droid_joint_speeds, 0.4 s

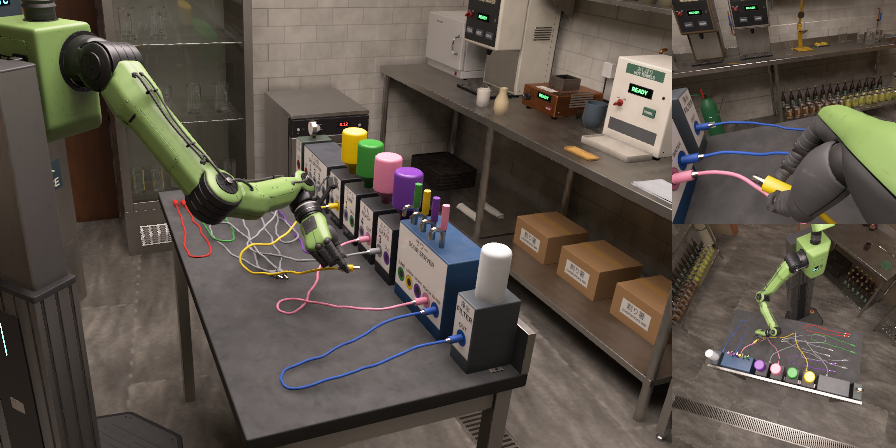R joints -10 49 89 -109 166, 274 -621 128, 15 -62 -77, -93 -35 10, 5, tips 15 31 125, 17 57 126, 7 45 63, -10 43 56. Torso joints 858. Base. Camera -892 -1214 845, 80 43 -42, 48 -87 4

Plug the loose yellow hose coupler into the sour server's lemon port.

[0.06, 0.06, -0.15, 0.35, -0.33, 1.00, 0.000, 0.000, 0.000, 0.000, 0.000, 0.000, 0.000, 0.000, 0.000, 0.000, 0.000, 0.000, 0.000, 0.000, 0.000, 0.000]
